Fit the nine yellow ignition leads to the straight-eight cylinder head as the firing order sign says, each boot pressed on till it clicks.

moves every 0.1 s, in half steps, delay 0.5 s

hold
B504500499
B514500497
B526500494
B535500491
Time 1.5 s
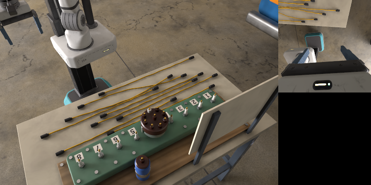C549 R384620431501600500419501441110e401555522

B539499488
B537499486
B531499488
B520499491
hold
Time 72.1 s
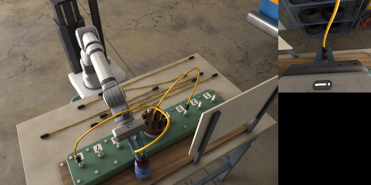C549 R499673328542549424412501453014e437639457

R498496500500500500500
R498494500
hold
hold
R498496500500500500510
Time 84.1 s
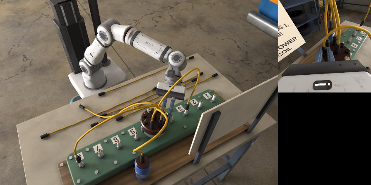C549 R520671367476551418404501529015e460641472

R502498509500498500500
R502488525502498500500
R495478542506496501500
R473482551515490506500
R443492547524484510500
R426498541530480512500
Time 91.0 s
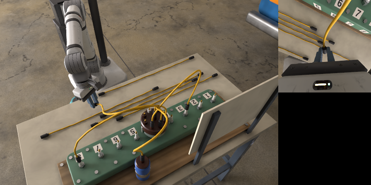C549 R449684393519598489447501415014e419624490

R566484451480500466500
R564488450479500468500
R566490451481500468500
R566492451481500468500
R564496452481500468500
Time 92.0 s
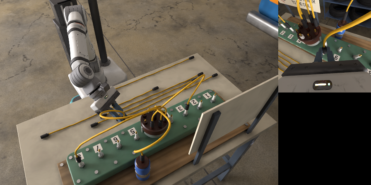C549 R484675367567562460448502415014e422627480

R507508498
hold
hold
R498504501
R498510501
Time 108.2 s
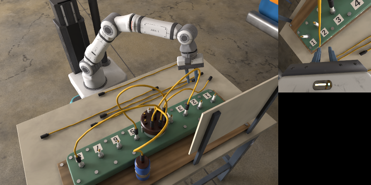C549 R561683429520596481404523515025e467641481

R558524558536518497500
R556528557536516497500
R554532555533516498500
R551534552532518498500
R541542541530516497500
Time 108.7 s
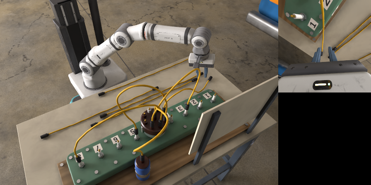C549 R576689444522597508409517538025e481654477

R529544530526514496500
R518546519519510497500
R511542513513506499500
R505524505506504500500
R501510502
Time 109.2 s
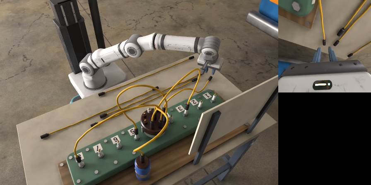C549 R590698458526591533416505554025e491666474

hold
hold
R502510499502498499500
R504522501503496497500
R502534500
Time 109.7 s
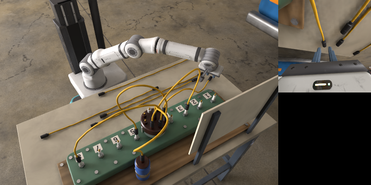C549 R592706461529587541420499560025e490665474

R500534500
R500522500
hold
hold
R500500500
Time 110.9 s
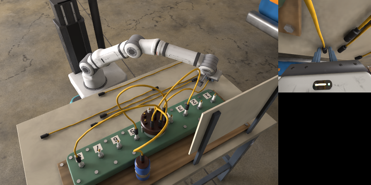C549 R593713462530586542419500558025e490665474

hold
R499480498496498501500
R498458493491496502500
R493446486481492503500
R489450479472486505500
R485454469467484506500
R481460462467486506500
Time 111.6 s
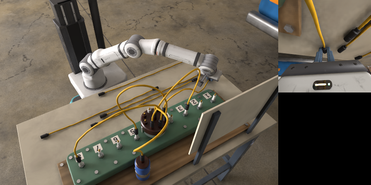C549 R593713461530586542419500558014e490665474

R478466457467486506500
R476468455467486508500
R477474453467486508500
R475476450467484508500
R473470452466484506500
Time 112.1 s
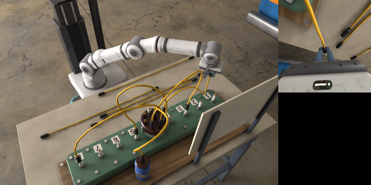C549 R590700456523594525413508548014e494670474

R475476450466484506500
R473474452466484506500
R475476450467486506500
R477476453467486508500
R475476452465484508500
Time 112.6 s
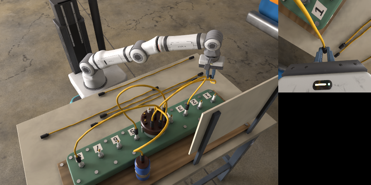C549 R584692443515599498407515532014e495672475

R475476452466484506500
R475474452466484506500
R477478451467486506500
R475478450467486506500
R474476448466486506500
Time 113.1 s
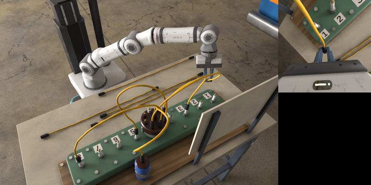C549 R577687430511595470402516514014e487659479

R475478450466486506500
R477482451467484506500
R477482451469484507500
R480486456472488505500
R486494459474490504500
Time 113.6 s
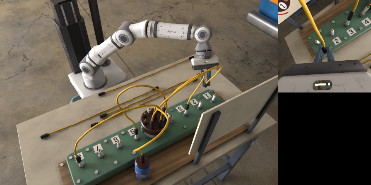C549 R571681417512582444401512496014e477648483

R494508466481492503500
R499518473489494501500
R500518484496498501500
hold
hold
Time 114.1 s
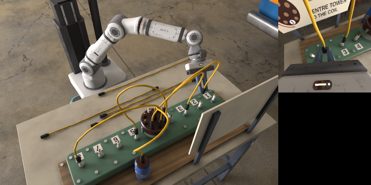C549 R565677404517564425402503481014e469642484

hold
hold
R500504502
R500510502
R500514500500500498500
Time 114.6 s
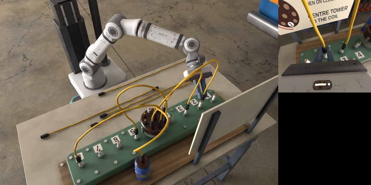C549 R564679399519558421403500477014e469642483

R500516500
R500520498502500500500
R500524498504500501500
R500530498506500501500
R501540496
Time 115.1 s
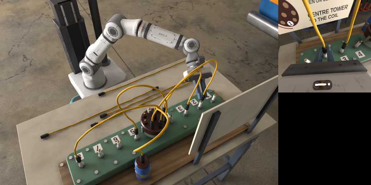C549 R565681399519559421403501477014e469642483

R501538494505500503500
R501536494
R501538494507500504500
hold
hold
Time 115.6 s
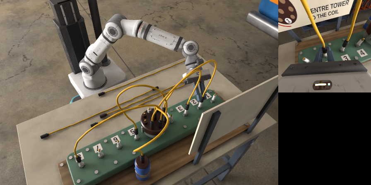C549 R564685399519559422403502477014e469642482

R501524496505502503500
R503512497501502502500
R502502499500500502500
R502494499498500500500
R502492500
hold
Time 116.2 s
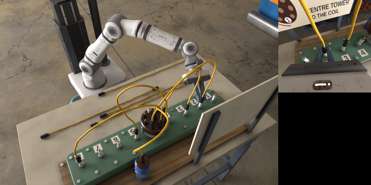C549 R564685399520558421403502477014e469642483

hold
R502496500498500500510
R501498502500500500500
hold
R498494508
R492482525500498500500
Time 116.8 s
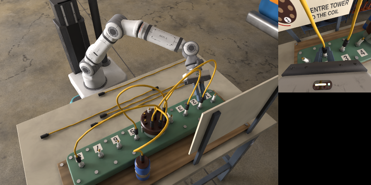C549 R564685399519558421403501478014e469642483

R477472542501496502500
R450468549505486512500
R431488528511478523500
R422500515512474528500
R420504515512474528500
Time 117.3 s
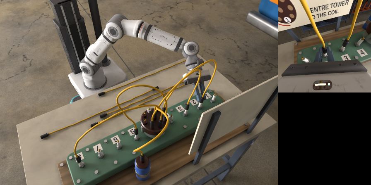C549 R564685400519558421403500477017e468641484

R419506510512474528500
R418508508512474526500
R416508506512474526500
R418508506512474528500
R420508507512474528500
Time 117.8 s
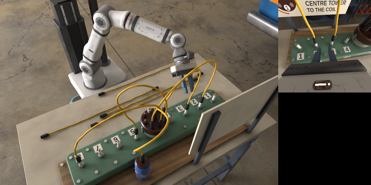C549 R547681408521568429410485459024e451631490

R418508506512474528500
R417510504512476528500
R418510500511474530500
R418510498513474530500
R419508494512474528500
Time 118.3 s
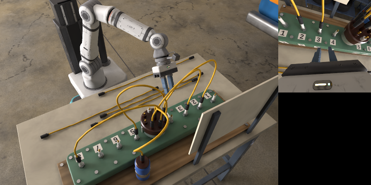C549 R525683410520579442428471436024e436626494

R418510491512474528500
R419510488512474528500
R420510484512474528500
R421510480512474528500
R421510478512474528500
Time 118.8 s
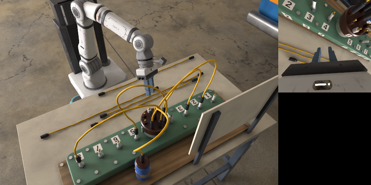C549 R503686410511589455454464418024e427624497

R422510474512474528500
R423512470512474528500
R426512467512474528500
R426512465512474528500
R426510465512474528500
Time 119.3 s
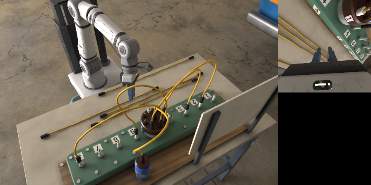C549 R482688406498594466485466407024e424624497

R426512465510474527500
R428516465510474527500
R428522465512474528500
R432528466512474528500
R445534474508476525500
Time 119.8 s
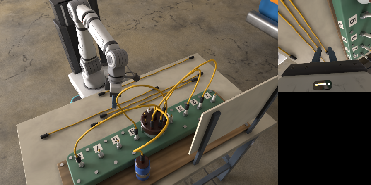C549 R462691397482595474515477404024e425625491

R461542484507480522500
R473544491506484516500
R483542496503490511500
R492526498501496504500
hold
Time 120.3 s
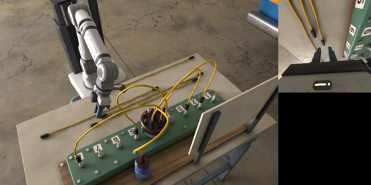C549 R444698388466591477542493409024e426626484

R500500500500500500500
hold
R500502500
R500512500497502503500
R500524500497502505500
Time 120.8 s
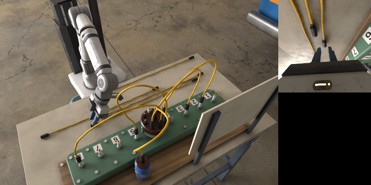C549 R440706387460589477549500413024e427627481

R500534500
R498536500
R500522500
R500508500
hold
hold
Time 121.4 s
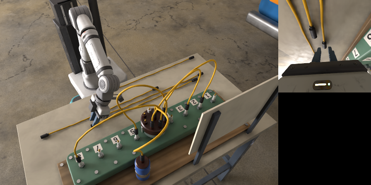C549 R440710387457587476549500413024e428627480

R500502500500500500476
hold
hold
hold
hold
hold
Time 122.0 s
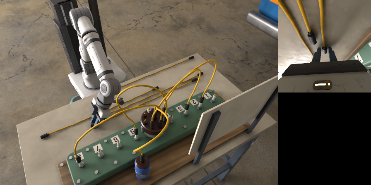C549 R440714387457587476549500413024e428628479

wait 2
R501482496499502496500
R501462494499506489500
R502452492497514481500
R505456489495518472500
R506462483496520468500
R507464479496520466500
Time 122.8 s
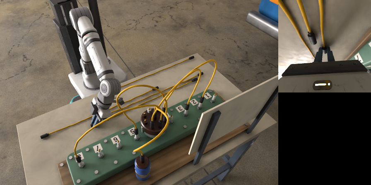C549 R440713387457587476548500412015e428628479

R509468473494520466500
R509470471494522467500
R510472469496522468500
R512474470496520468500
R512474470494520466500
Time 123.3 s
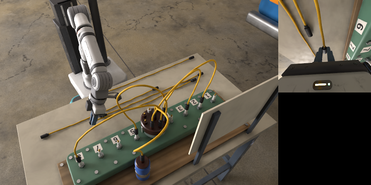C549 R441702384474594478534487407015e424627481

R512474468494520466500
R511476466494520467500
R511478466496520468500
R510478468496522466500
R511478466494522466500
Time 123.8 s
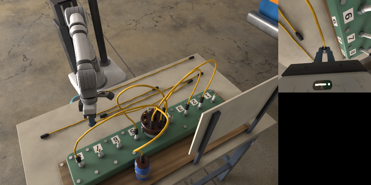C549 R444695376499597476510476403015e422627479

R513476466494520467500
R513476466494520467500
R513478466494520466500
R511478466494520466500
R511480466496520468500
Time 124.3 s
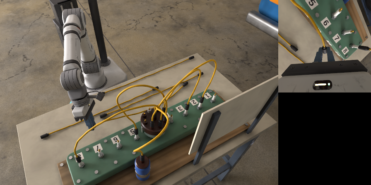C549 R447688367523592470483473405015e419628476

R513480466496522468500
R515478465494522466500
R513480464494520466500
R511482464494520467500
R513482466496520468500
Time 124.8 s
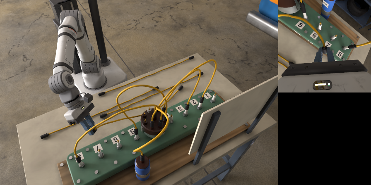C549 R450682358543580459458478412015e417629474

R514488469495518470500
R514494470496516474500
R515508475497512481500
R515518481497508487500
R509516488
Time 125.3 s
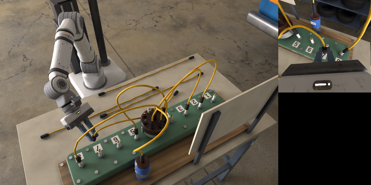C549 R454677348556563446437490423015e417629472

R503506497500502498500
R500500500
hold
hold
R500504500
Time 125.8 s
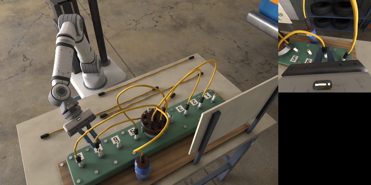C549 R457678341560551438428501431015e417631469

R500510500498498500500
R500514500
R500516500500500500500
R500518500501500502500
R500522498503500503500
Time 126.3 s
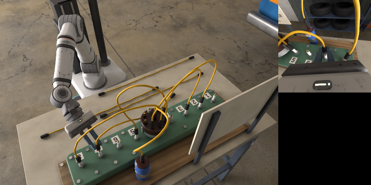C549 R458679341560551438427501431015e417631468

R500530498505500503500
R502534499505500503500
R502538499
R502536499507500504500
R503538497
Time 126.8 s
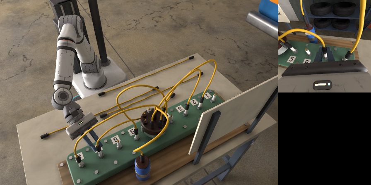C549 R458682341560550438428500431015e417631467

hold
hold
R502526499505498503500
R502512500504498501500
R500502500502500500500
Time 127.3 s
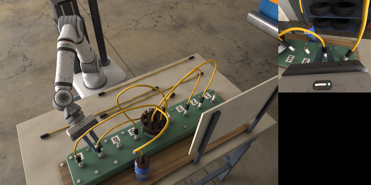C549 R458684341559550437427500431015e417631467

R500494502500500500500
R500492502
hold
hold
R500496500498500500510
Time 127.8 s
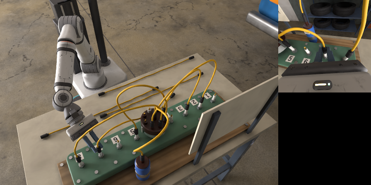C549 R458684341560550438428501431015e417631467

R500498500
R498498501
R494496507
R478492523502500500500
R461492542504502499500
R446490557515510500500
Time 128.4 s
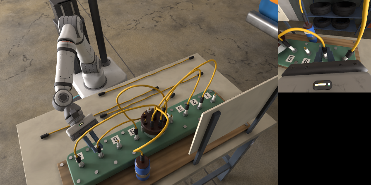C549 R458684341560550438428500431015e417631467

R437486571527518501500
R438484581532522502500
R449488586532522502500
R474494593532522502500
R500498599532522502500
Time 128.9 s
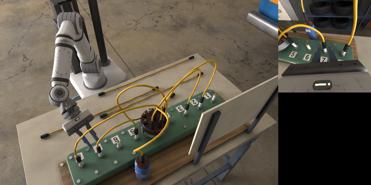C549 R450682349558553438426504433025e415628475

R527504598534522503500
R547506592534522503500
R561510586533522500500
R567512579533520500500
R570514575533520500500
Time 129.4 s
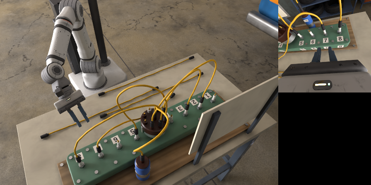C549 R441679372546570446414520453025e415623496

R575512571532522502500
R577510569533522500500
R581512564533522500500
R584514559533522500500
R589514556533522500500
